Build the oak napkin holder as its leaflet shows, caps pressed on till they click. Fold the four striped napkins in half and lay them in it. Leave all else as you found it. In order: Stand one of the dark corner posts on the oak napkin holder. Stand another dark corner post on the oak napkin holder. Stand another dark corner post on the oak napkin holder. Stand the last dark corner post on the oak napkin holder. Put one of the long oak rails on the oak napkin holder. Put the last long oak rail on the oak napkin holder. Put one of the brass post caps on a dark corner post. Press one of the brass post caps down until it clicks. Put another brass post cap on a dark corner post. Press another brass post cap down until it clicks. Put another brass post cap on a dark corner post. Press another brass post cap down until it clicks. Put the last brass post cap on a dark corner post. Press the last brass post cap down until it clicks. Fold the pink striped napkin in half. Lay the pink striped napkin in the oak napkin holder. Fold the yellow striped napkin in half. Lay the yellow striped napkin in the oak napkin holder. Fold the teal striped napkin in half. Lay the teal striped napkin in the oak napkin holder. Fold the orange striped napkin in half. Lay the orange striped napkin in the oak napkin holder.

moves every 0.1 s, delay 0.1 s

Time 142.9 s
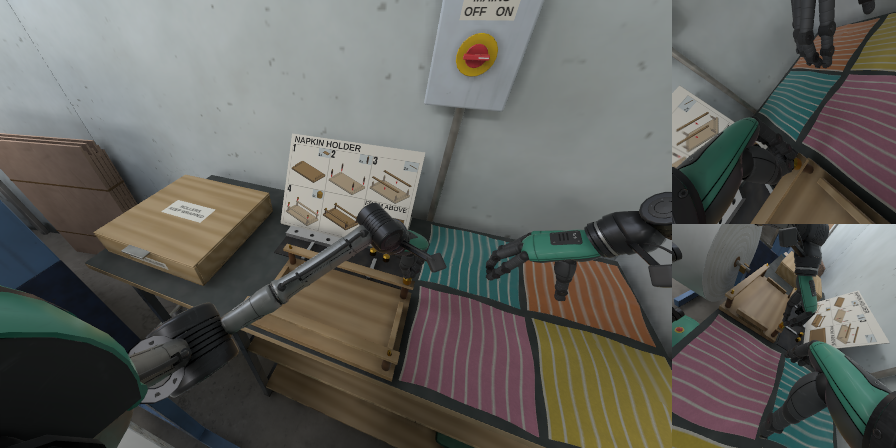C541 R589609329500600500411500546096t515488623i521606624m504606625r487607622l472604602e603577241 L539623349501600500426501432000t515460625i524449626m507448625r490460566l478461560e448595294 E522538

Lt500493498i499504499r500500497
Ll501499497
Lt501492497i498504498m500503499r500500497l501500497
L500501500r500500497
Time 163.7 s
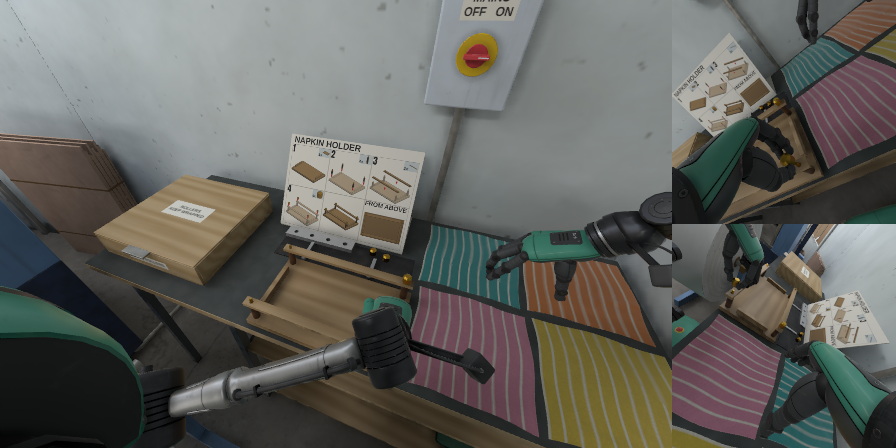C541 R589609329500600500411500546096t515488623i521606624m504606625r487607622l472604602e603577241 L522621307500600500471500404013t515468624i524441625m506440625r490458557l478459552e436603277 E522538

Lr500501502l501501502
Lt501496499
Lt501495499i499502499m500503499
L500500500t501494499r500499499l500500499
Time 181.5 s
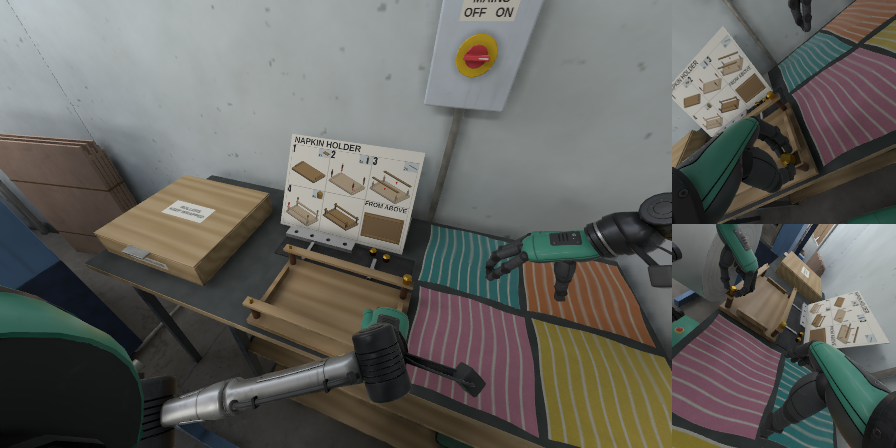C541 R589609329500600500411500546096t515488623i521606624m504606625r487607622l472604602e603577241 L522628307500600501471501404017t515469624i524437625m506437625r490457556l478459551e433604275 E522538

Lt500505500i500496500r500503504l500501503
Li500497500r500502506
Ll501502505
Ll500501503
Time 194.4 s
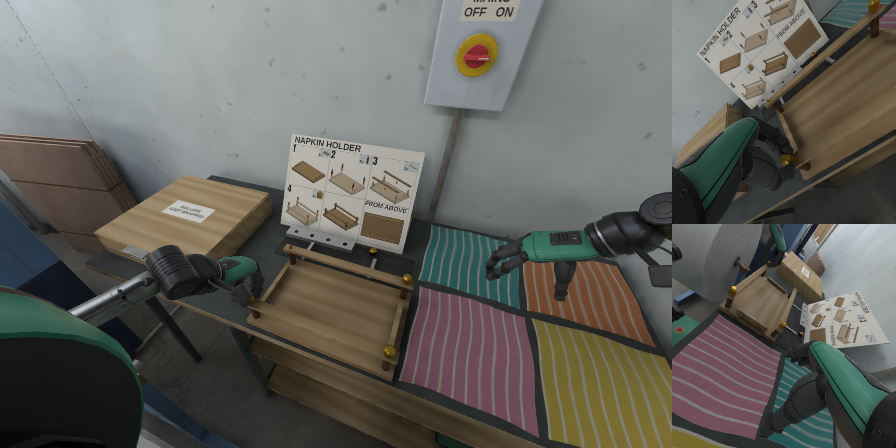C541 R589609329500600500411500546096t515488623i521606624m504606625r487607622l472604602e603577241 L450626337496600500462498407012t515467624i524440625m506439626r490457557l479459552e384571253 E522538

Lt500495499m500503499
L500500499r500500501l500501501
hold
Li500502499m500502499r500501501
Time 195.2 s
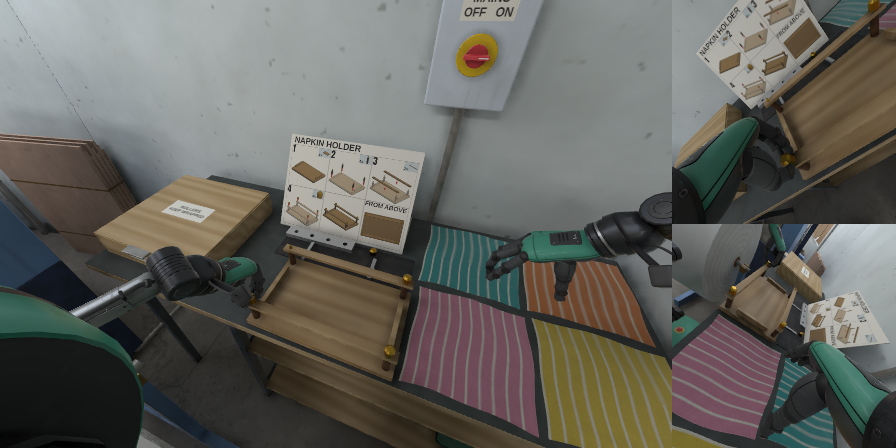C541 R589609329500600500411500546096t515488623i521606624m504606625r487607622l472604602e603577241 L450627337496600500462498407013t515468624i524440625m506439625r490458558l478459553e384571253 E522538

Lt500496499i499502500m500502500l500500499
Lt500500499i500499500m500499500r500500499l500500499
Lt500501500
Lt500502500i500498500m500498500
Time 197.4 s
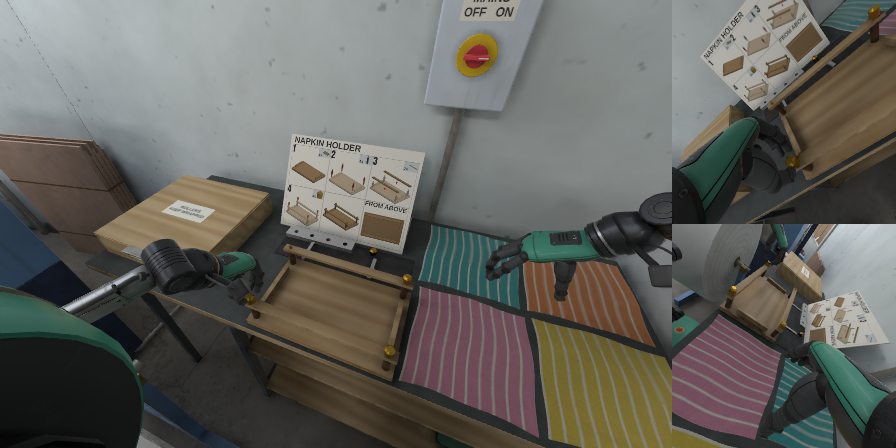C541 R589609329500600500411500546096t515488623i521606624m504606625r487607622l472604602e603577241 L450622337496600500462498407021t515471624i524435625m506435625r490460566l479461559e384570253 E522538

L500498500
hold
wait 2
Lt500496500i500505500m500505500
hold
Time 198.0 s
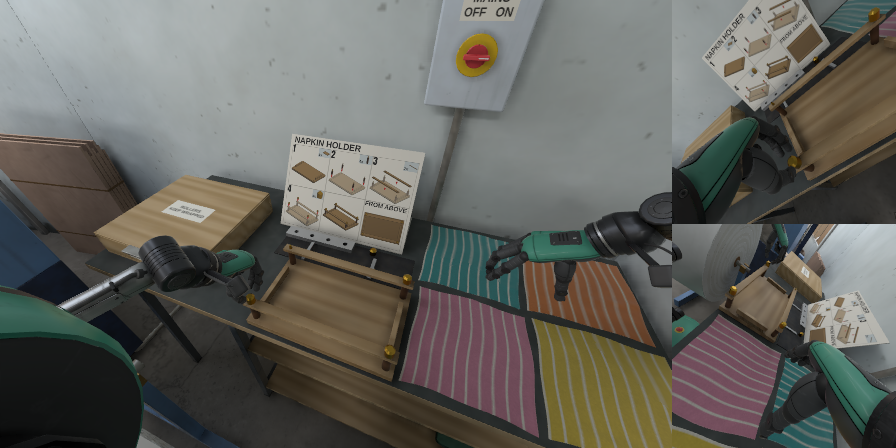C541 R589609329500600500411500546096t515488623i521606624m504606625r487607622l472604602e603577241 L450621337496600500462498407021t515471624i524435625m506435625r490460566l479461559e384570253 E522538

Lm500505500
Lt500496500i500505500m500505500
Li500505500m500505500
Lt500497500i500505500m500505500
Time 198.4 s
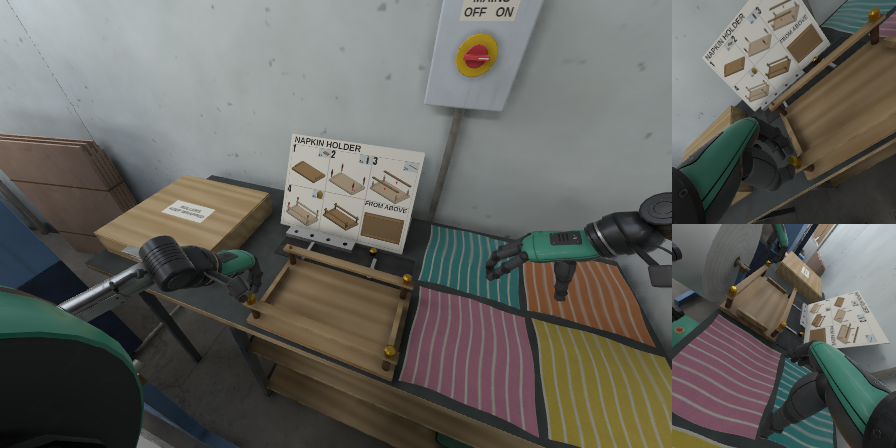C541 R589609329500600500411500546096t515488623i521606624m504606625r487607622l472604602e603577241 L450621337496600500462498407011t515467624i524440625m506441625r490460566l479461559e384570253 E522538

Lt500496500i500505500m500505500
Li500505500m500505500
Lt500496500i500505500
Lt500496500
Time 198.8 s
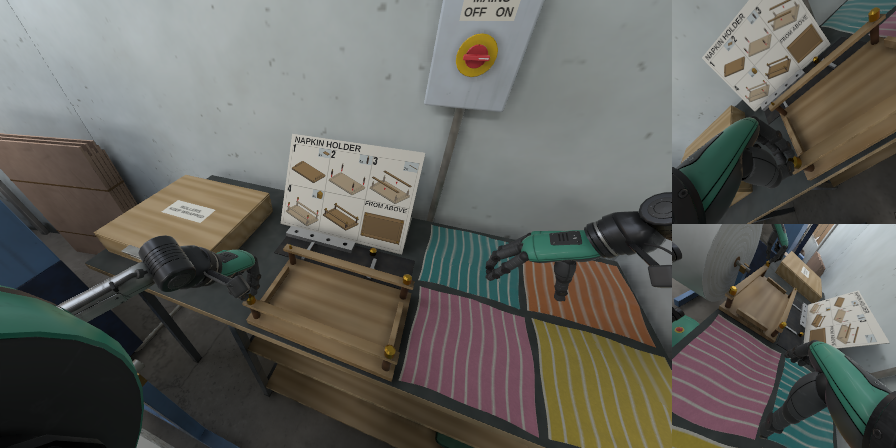C541 R589609329500600500411500546096t515488623i521606624m504606625r487607622l472604602e603577241 L450621337496600500462498407001t515463624i524447626m506447625r490460566l479461559e384570253 E522538

Lt500496500
Lt500496500
Lt500496499i499502499m500503499r500500499
Lt501491497i498505498m500505498r500500497l500499498
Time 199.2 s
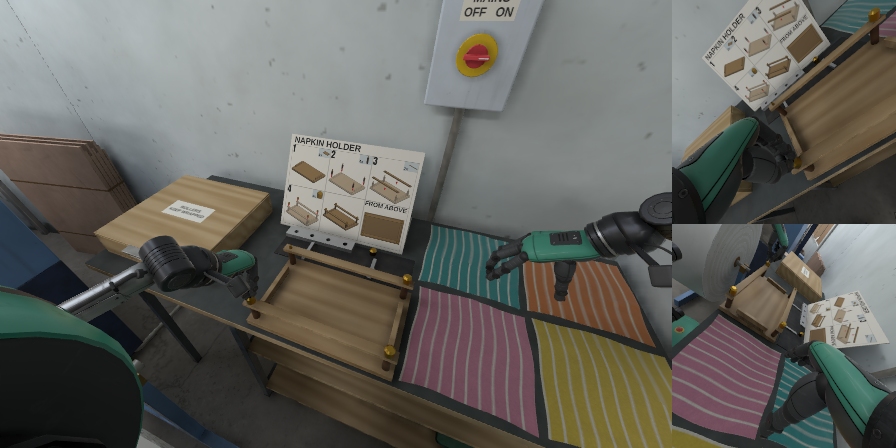C541 R589609329500600500411500546096t515488623i521606624m504606625r487607622l472604602e603577241 L450621337496600500462498407000t515459625i524449626m506449626r490460566l479461559e384570253 E522538

Lt501493497i498504498m500504498l501500497
L500500500t500497499i499502499m500502499r500500497l501499497
L500502500r500500497l501499498
L500503500l500499498
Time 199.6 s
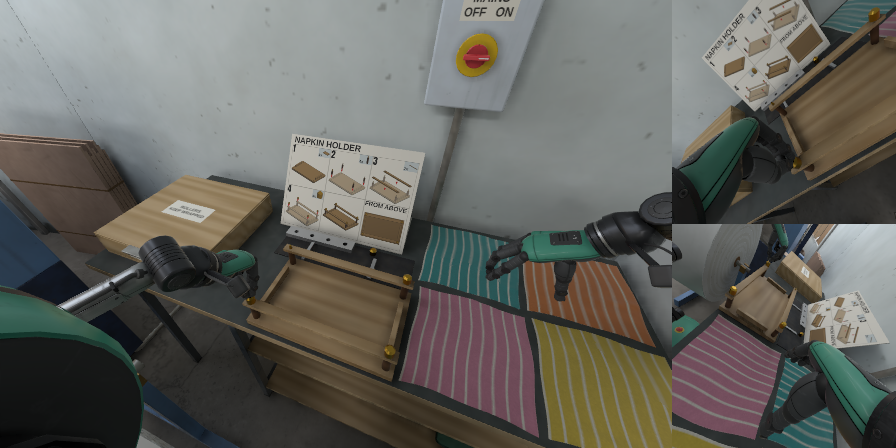C541 R589609329500600500411500546096t515488623i521606624m504606625r487607622l472604602e603577241 L450621337496600500462498407000t515458624i523450625m506450625r490460563l479461557e384570253 E522538

L500503500r500499498
L500503500
L500505500e499498502
L500506499
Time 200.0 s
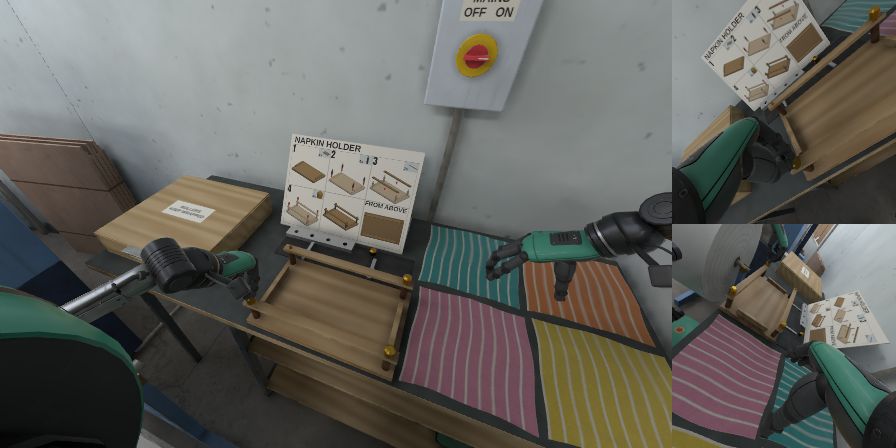C541 R589609329500600500411500546096t515488623i521606624m504606625r487607622l472604602e603577241 L450623337496600500462499407000t515459624i523450625m506451624r490459561l479460555e384570253 E522538

L499507499t501490497i499505499m500503499
L499508499t502486495i498507498m499505498r500499498l500500499
L499509499t502487495r500500497l500499498
L499510499t501493498i499504499m500503500r500499498
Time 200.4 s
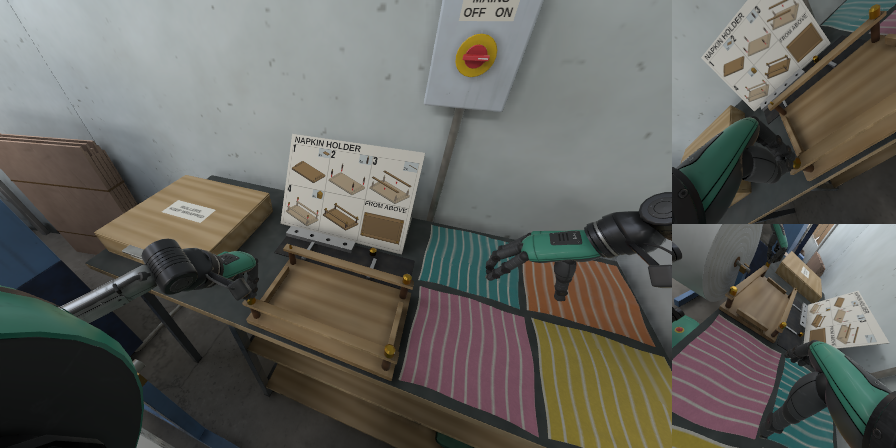C541 R589609329500600500411500546096t515488623i521606624m504606625r487607622l472604602e602577241 L450623338496600501462499407000t514459624i523451625m506452624r490458560l479460554e383570254 E522538

hold
Lr500500501l500501501
hold
hold
L499507499m500501500r499500501l501500501
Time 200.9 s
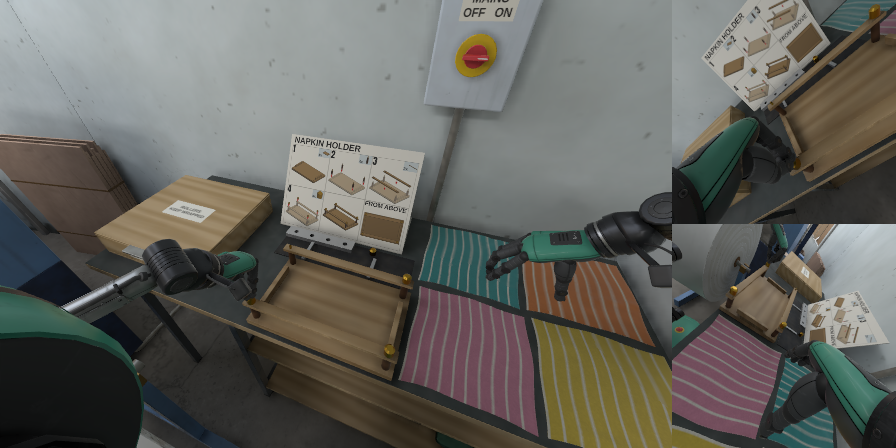C541 R589609329500600500411500546096t515488623i521606624m504606625r487607622l472604602e602577241 L450623338496600501462499407000t515460625i523453625m506453624r490458559l478459553e383570254 E522538

L499504499
L499502499t501494498i500500499m500499500r500500502l501500501
L499499499l500500501
L499497499t501493497m500500499
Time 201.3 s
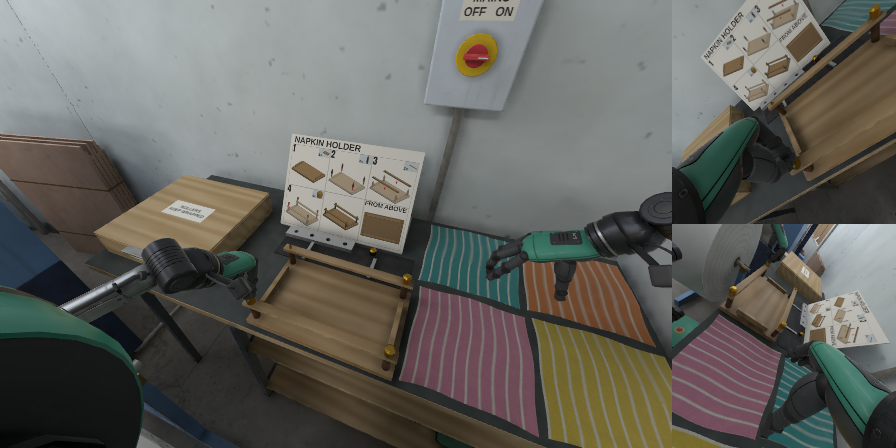C541 R589609329500600500411500546096t515488623i521606624m504606625r487607622l472604602e603577241 L450623337496600500462499407000t515460625i523452625m506452624r490459560l479460555e384570254 E522538

L500495499t501490497i499502499m499502499
Lt501488496i499503499m499504498r500500498l500500499
Lt502486495i499504498m499505498r500500497l500499498
hold
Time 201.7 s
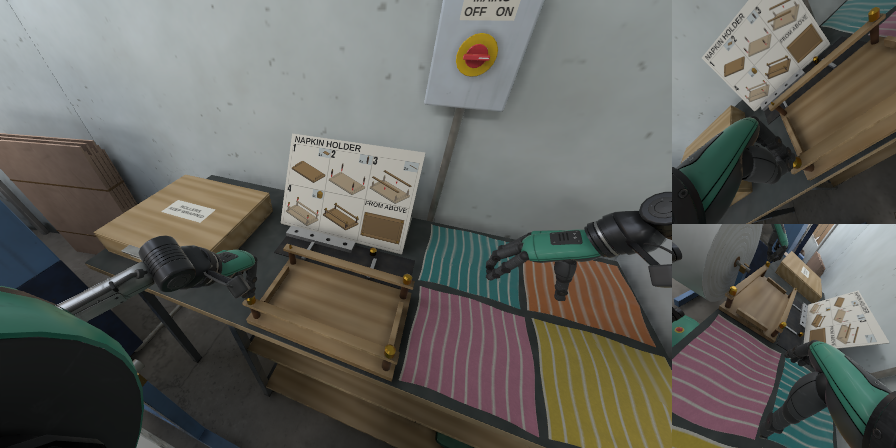C541 R589609329500600500411500546096t515488623i521606624m504606625r487607622l472604602e603577241 L450621337496600500462498407000t514459624i523452625m506451624r490459560l478460555e384570253 E522538

Lr500499497l500499498
Lt502489496i499503499m500504498
Lt502492497i500497501m500500499r499500500
Lt501503499i501491501m501492500r500501504l500500502
Lt500513500i501484501m501484501l500501504
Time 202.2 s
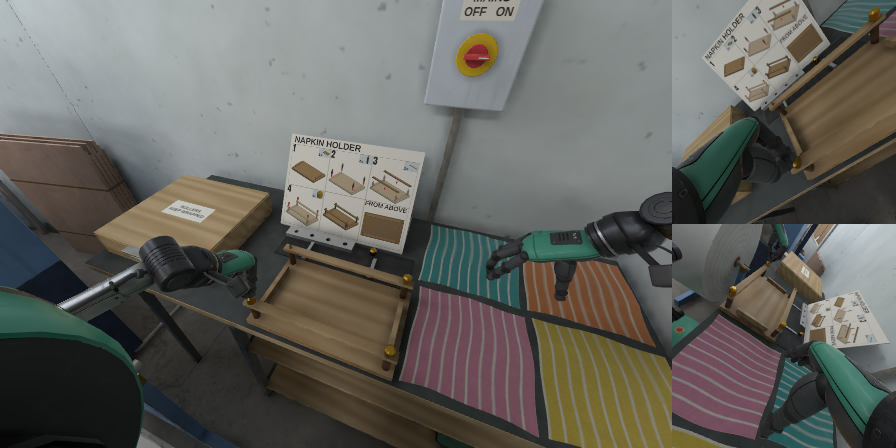C541 R589609329500600500411500546096t515488623i521606624m504606625r487607622l472604602e603577241 L450621337496600500462498407000t515458624i523451625m506451625r490458558l478459552e384570253 E522538

Lt500515501i501485501m501484501r500501507l501502506
Li500487500l501503504
Lr500501504l501501503
hold
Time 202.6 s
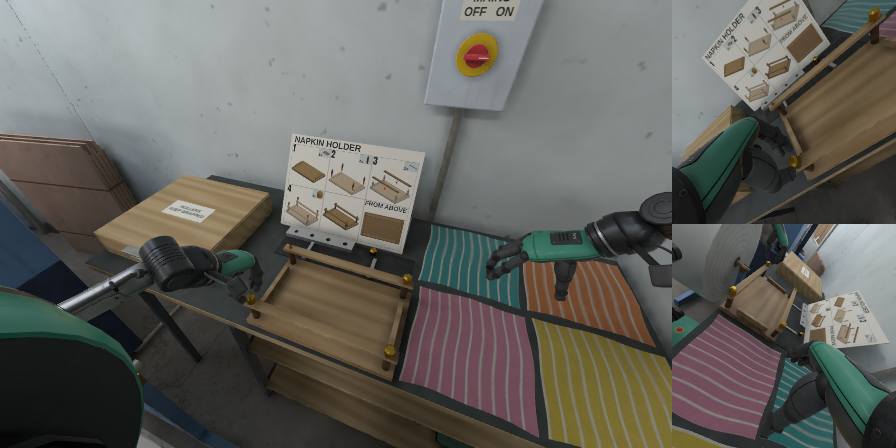C541 R589609329500600500411500546096t515488623i521606624m504606625r487607622l472604602e603577241 L450621337496600500462498407022t515472624i524435626m507434625r490460565l479461558e384570253 E522538

hold
Ll500500501
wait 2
L500501500
L500503500
L500506500
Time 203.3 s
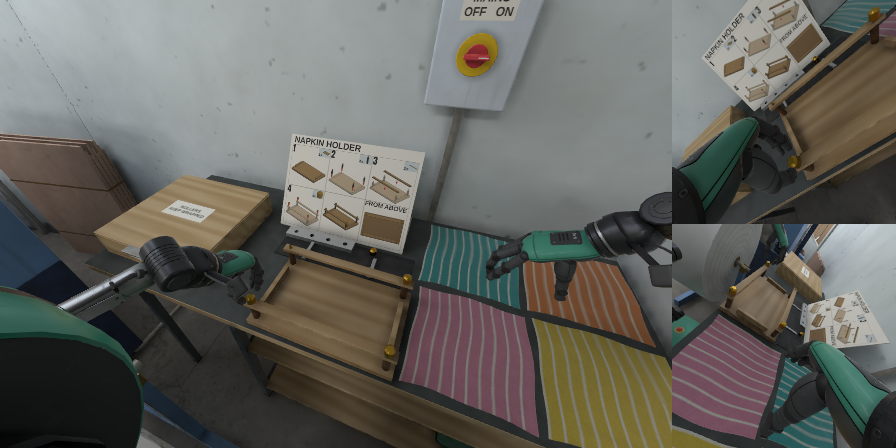C541 R589609329500600500411500546096t515488623i521606624m504606625r487607622l472604602e603577241 L450622337496600500462498407025t515473625i524433626m507433625r490460566l479461560e384570253 E522538

L500507499
L500508499
L500507500
L500506500
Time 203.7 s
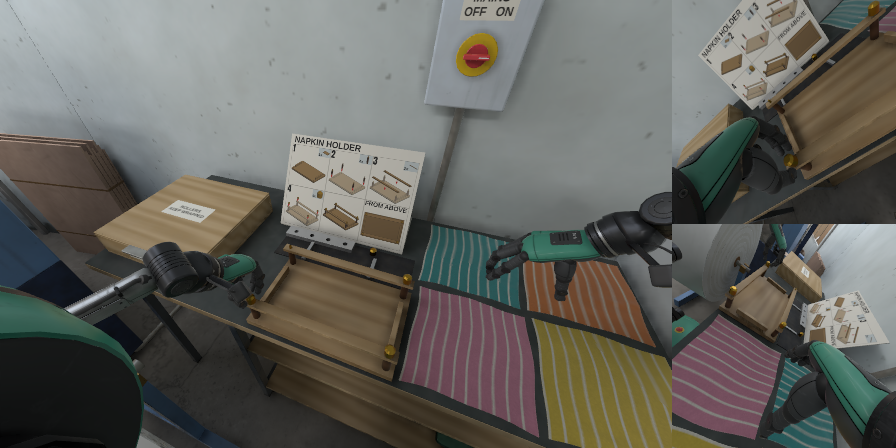C541 R589609329500600500411500546096t515488623i521606624m504606625r487607622l472604602e603577241 L450625337496600500462498407025t515473625i524433626m507433625r490460566l479461560e384570253 E522538

L500504500
hold
L500501500
hold
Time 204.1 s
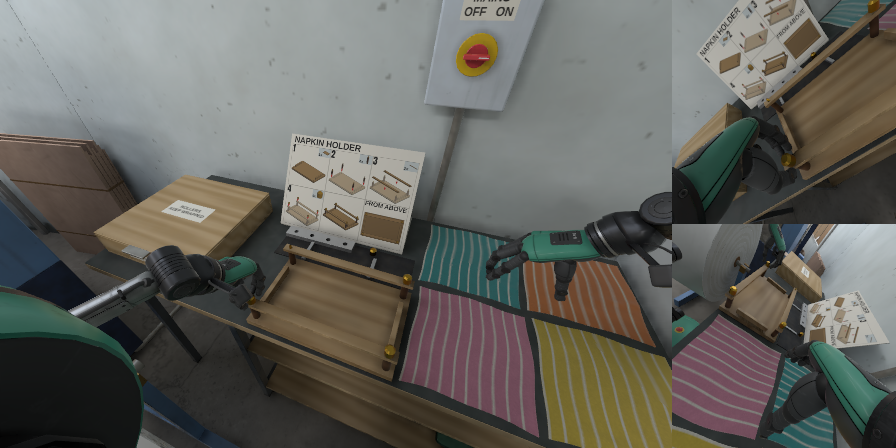C541 R589609329500600500411500546096t515488623i521606624m504606625r487607622l472604602e603577241 L450626337496600500462498407025t515473625i524433626m507433625r490460566l479461560e384571253 E522538

hold
Lt500496500i500504500m499503500
Lt500494500i500506500m500505500
Li500506500m500505500
Lt500497499i500503499m500502499
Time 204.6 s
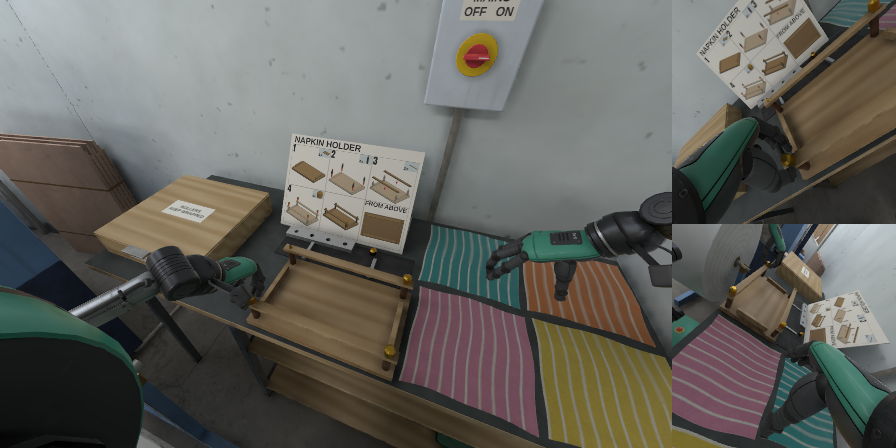C541 R589609329500600500411500546096t515488623i521606624m504606625r487607622l472604602e603577241 L450627337496600500462498407019t515470625i524436626m506436625r490460566l479461560e384571253 E522538

Lt501492498i499504499m500504499r500500499l500500498
Lt501487496i499506498m499506498r500500497l501500497
Lt501485495i499507498m499507497
Lt501485495i499508497m499508496r500500497l501499497
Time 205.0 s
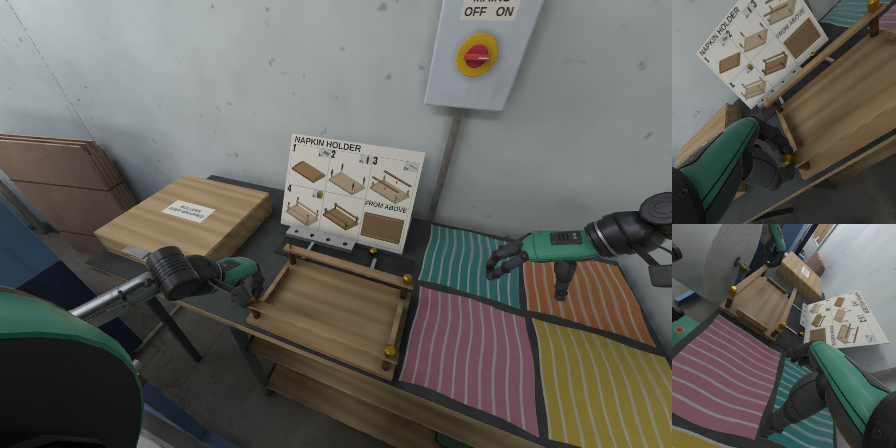C541 R589609329500600500411500546096t515488623i521606624m504606625r487607622l472604602e603577241 L450627337496600500462498407013t515467624i524439625m506438625r490460565l479461558e384571253 E522538

Lt501487496m500508497r500500497
Ll500500498
L500498500t501486496r500500497l500500498
hold
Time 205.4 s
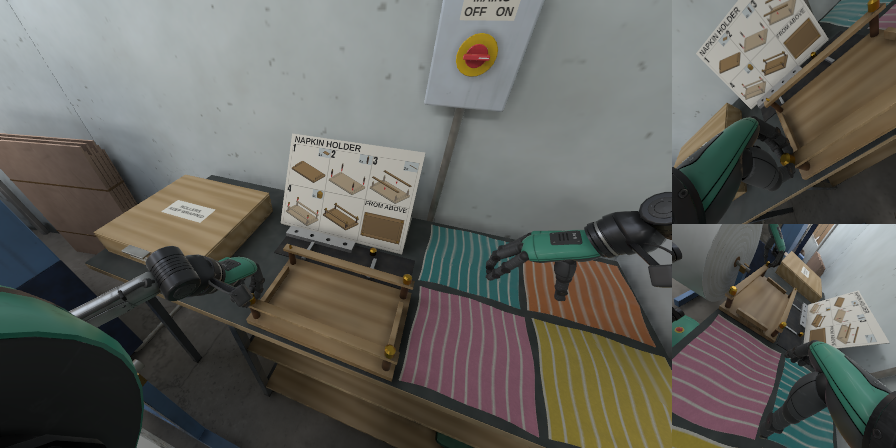C541 R589609329500600500411500546096t515488623i521606624m504606625r487607622l472604602e603577241 L450627337496600500462498407012t515466624i524440625m506439625r490460561l479460555e384571253 E522538

L500497500t500487496i499506498m500506497r500499497l500499498
L500497500t500488497i499505499m500506498l500499498
L500497500t500490497i499504499m500505498
Lt500491497r499499498l500499498
